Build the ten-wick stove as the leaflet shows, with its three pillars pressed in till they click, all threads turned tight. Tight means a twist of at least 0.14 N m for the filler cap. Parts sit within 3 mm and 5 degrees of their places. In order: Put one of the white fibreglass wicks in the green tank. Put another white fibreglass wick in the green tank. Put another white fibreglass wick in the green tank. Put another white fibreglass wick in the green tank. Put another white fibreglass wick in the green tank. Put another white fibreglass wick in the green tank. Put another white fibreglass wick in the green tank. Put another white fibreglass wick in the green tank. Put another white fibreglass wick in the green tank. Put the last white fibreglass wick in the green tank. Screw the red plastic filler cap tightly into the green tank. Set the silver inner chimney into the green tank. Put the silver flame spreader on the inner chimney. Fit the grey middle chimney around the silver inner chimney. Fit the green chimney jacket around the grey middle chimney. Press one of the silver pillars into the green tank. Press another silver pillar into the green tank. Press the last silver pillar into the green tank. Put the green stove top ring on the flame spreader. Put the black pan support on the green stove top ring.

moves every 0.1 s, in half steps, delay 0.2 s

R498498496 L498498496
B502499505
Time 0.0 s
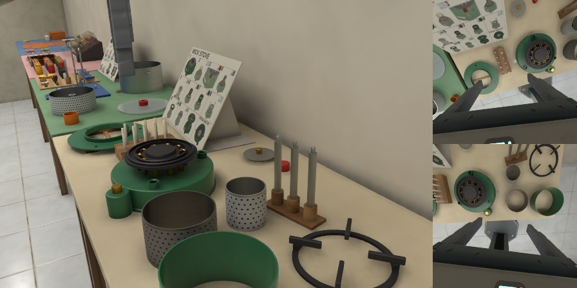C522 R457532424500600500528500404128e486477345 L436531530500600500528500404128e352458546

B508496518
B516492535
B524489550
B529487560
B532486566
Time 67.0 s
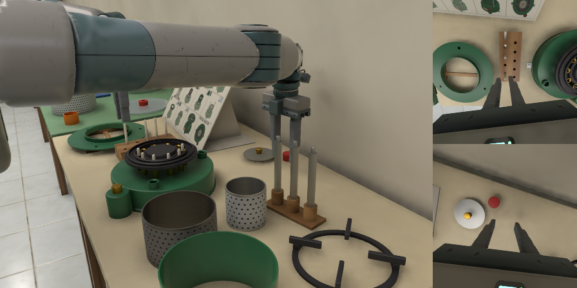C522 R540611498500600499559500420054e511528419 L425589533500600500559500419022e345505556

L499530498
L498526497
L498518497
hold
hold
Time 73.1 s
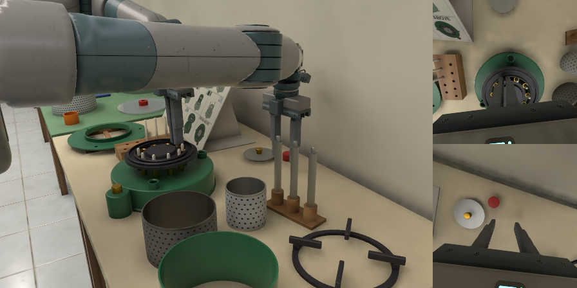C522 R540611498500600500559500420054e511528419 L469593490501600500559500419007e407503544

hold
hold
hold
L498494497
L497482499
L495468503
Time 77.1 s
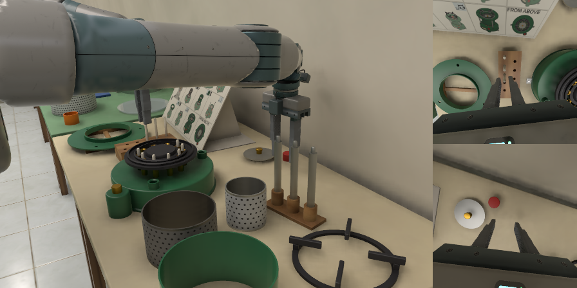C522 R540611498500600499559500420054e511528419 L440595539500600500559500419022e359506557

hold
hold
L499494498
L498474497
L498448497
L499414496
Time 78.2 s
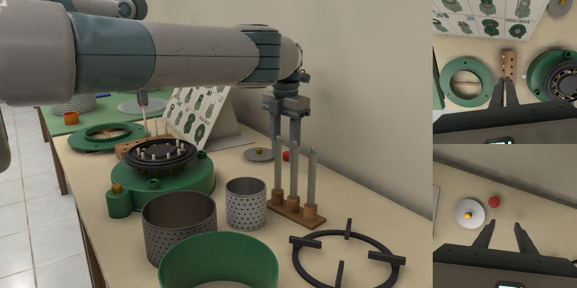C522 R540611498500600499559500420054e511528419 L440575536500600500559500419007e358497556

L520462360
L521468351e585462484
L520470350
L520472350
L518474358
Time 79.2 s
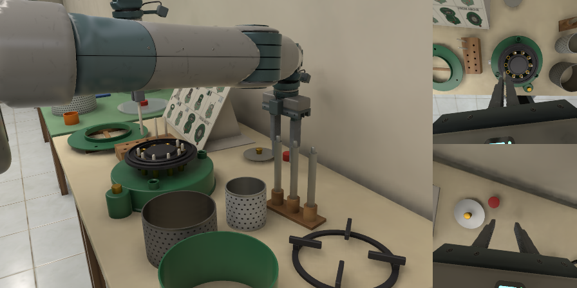C522 R540611498500600500559500420054e511528419 L447564488500600501559501419007e389484548

hold
L499500496
hold
hold
hold
hold
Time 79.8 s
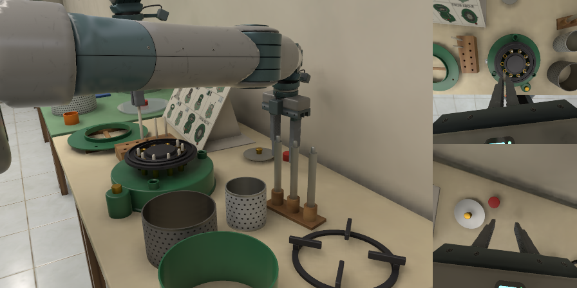C522 R540611498500600499559500420054e511528419 L448566486500600500559500419007e391485547

L498508497
L498520494
L498530494
L499534496e512516499
L499536496
L498538497
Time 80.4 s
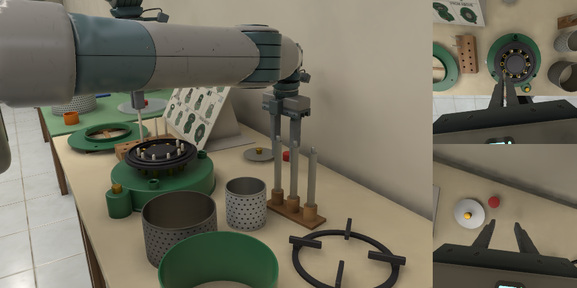C522 R540611498500600499559500420054e511528419 L448569486500600500559500419007e392487547

L498550497
L499562498
L501576497
L499582498
L498572497
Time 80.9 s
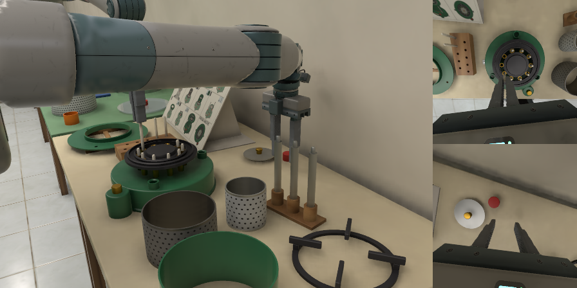C522 R540610498500600500559500420054e511528419 L448579486500600500559500419007e394493548

L498556497
L499536496
L501522497
L501510497
hold
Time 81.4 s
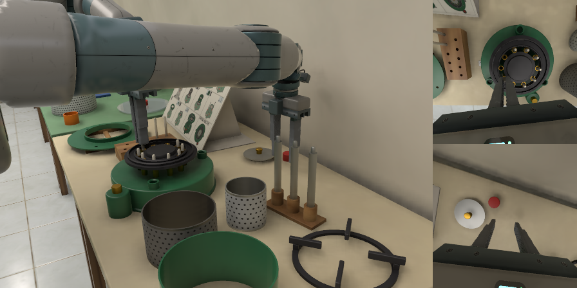C522 R540611498500600499559500420054e511528419 L447592486500600500559500419007e396501549

hold
hold
L501498497500500500512
hold
hold
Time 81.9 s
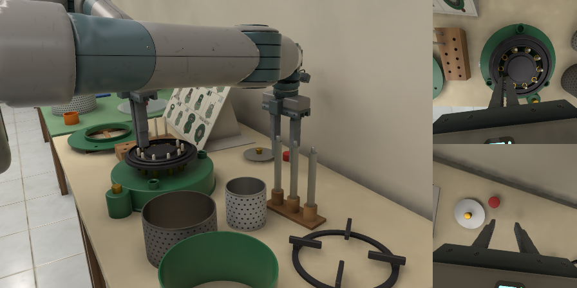C522 R540610498500600499559500420054e511528419 L447593486500600500559500419009e396501549

L499498496
L498496497
L499482498
L499468506
L499464524e472478509
L499470549e455480516
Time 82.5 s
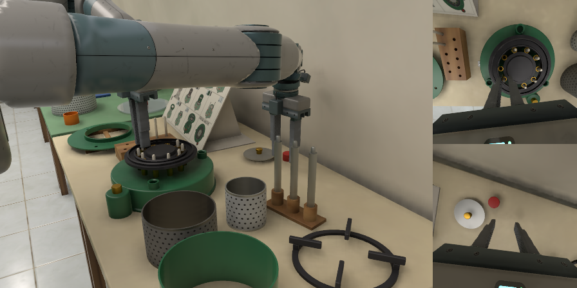C522 R540611498500600499559500420054e511528419 L448591486500600500559500419019e396500549

L497482579e435490522
L498490605500498500503e421502526
L497494622e417508524
L495494630e418508521
L497496632e423508518
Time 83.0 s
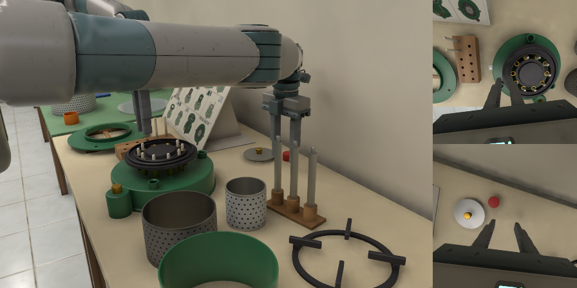C522 R540610498500600499559500420054e511528419 L448587502500600499559500420022e383498553

L497496632e434506513
L497496632
L495496630
L497498618
L497502600
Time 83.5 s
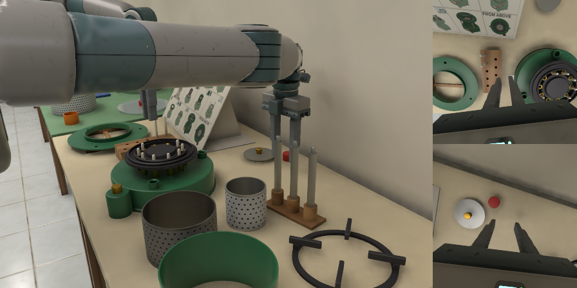C522 R540611498500600499559500420054e511528419 L447587529500600499560499420022e369499556

L498510569
L499514542
L499512517
L499508506
hold
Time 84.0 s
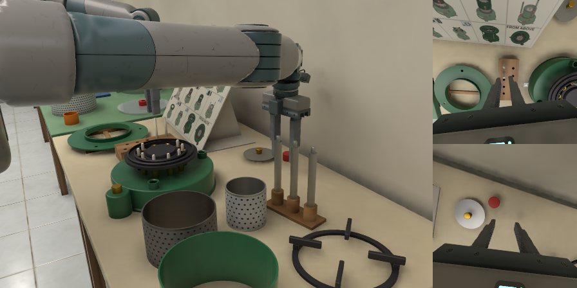C522 R540611498500600499559500420054e511528419 L447589543500600499559500420022e365502556

hold
hold
L501498497
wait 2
L501510497
L499522496
L499528496
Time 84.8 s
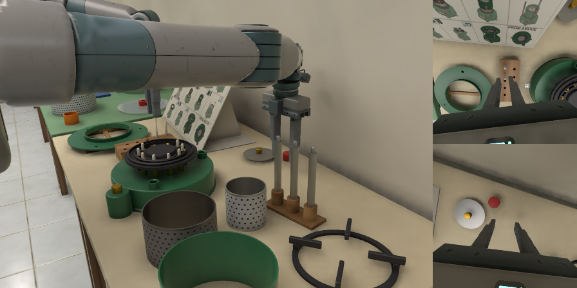C522 R540611498500600499559500420054e511528419 L447589544500600500560500420022e365502556

L501526497502502499500
L501516497
hold
hold
L499498496500500500478
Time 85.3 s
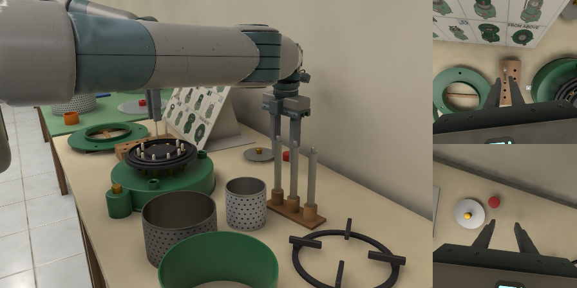C522 R540611498500600499559500420054e511528419 L447594544500600500559500419022e365505556

hold
L501498497
hold
L499494498
L499476498e502488499
L499450498e501472497
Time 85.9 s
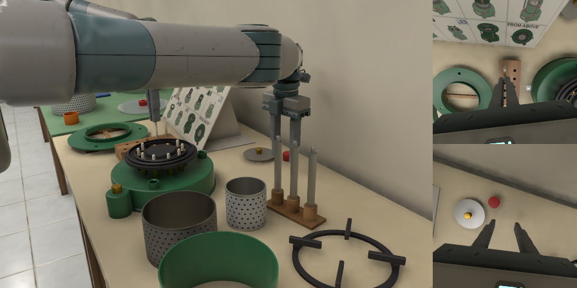C522 R540610498500600499559500420054e511528419 L447595543500600500559500419007e365505556

L499418496
L500398493
L505402475
L513420451
L523442415
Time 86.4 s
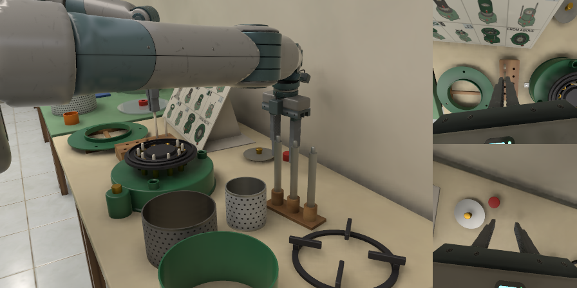C522 R540610498500600499559500420054e511528419 L447582543500600500559500419007e364498556

L533454387e563466487
L539458368e579462481
L540458358e590460476
L542458357e594460471
L541460355
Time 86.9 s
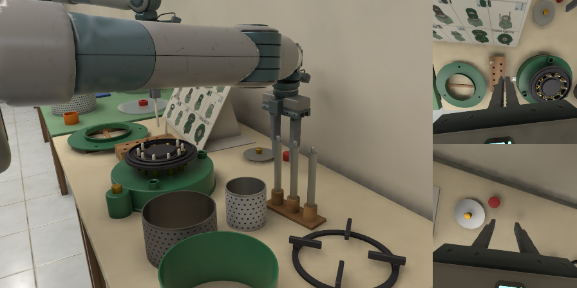C522 R540611498500600499559500420054e511528419 L453571525500600501559501419007e375490553

L538464366
L533470380
L525488411
L514502442
L506510469
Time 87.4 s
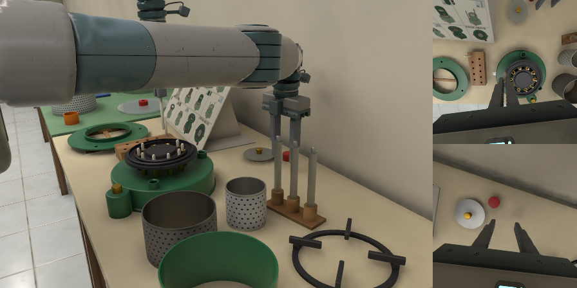C522 R540611498500600499559500420054e511528419 L461564499500600501559501419007e393483546

hold
hold
hold
hold
hold
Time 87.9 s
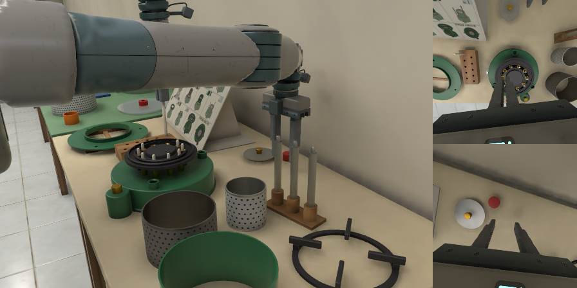C522 R540610498500600500559500420054e511528419 L462565493500600500559500419007e396484545

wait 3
L499500498
hold
hold
L498510497
L498520497
L498530497
L499534498
L499536498e508520502
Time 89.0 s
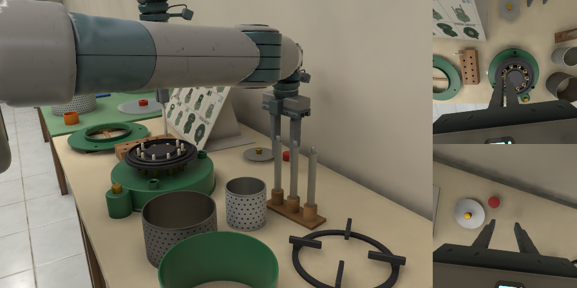C522 R540611498500600499559500420054e511528419 L462568494500600500559500419007e396486545

L499538498e508520502
L499548498e511526502
L498562497
L499576498
L501582497
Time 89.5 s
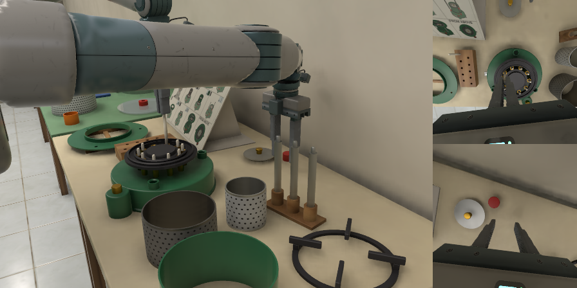C522 R540610498500600500559500420054e511528419 L462576494500600500559500419007e398490546

L501574497
L499558498
L499538498
L498522497
L498510497
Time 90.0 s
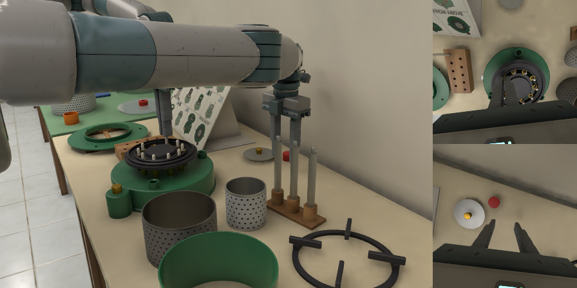C522 R540611498500600499559500420054e511528419 L462591494500600500559500419007e400499547

hold
hold
hold
L501498497500500500512
hold
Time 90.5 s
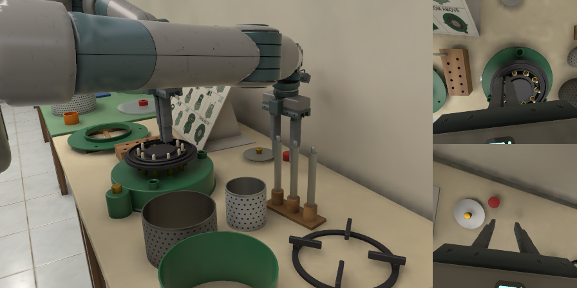C522 R540611498500600499559500420054e511528419 L462593494500600500559500419007e400500547

hold
L499498498
L499496498
L498482501
L497466507e489480502
L494462531e472478509
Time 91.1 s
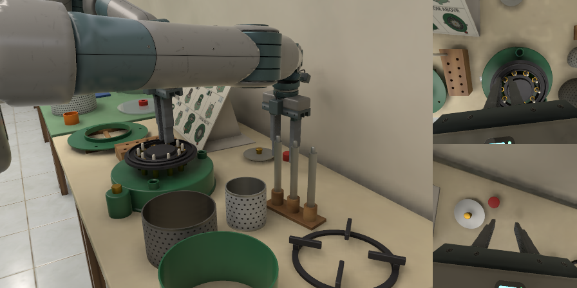C522 R540611498500600499559500420054e511528419 L462592494500600500559500419019e400500547

L489470560e453484517
L485484597e433498525
L480492621500500500503e419506530
L478494637e418510528
L477494643e420510524
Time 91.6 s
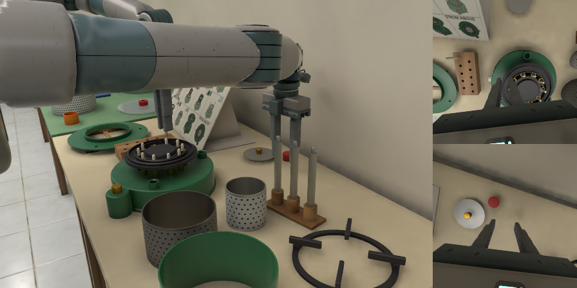C522 R540611498500600500559500420054e511528419 L460587507500600500559500419022e390497550

L477494643e427510520
L476496641
L479498631
L480502614
L487508581
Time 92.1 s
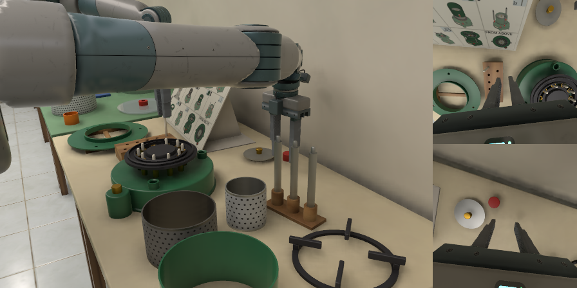C522 R540610498500600499559500420054e511528419 L456587536500600499559499419022e375499555

L490514550
L496512522
L498508508
hold
hold
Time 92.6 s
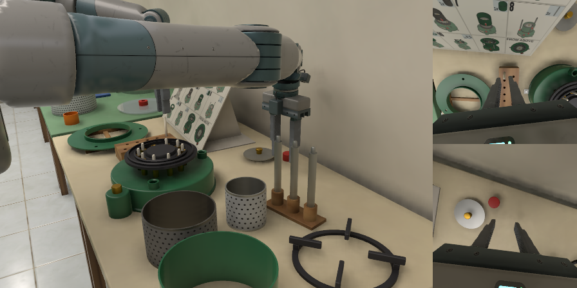C522 R540611498500600499559500420054e511528419 L454589547500600500559500419022e371502555

hold
hold
L499510498
L499522498
L499528498
L499526498500498500500e512512499
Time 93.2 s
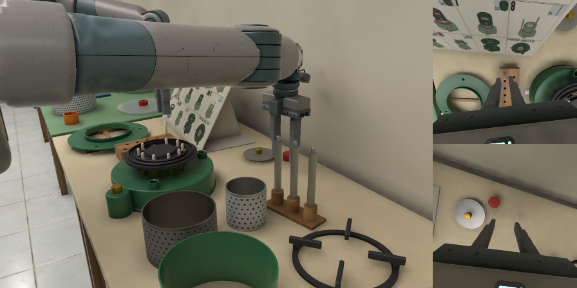C522 R540610498500600499559500420054e511528419 L454591547500600500559500419022e371502556

Le513502498
hold
L499500496
L499498496500500500478
hold
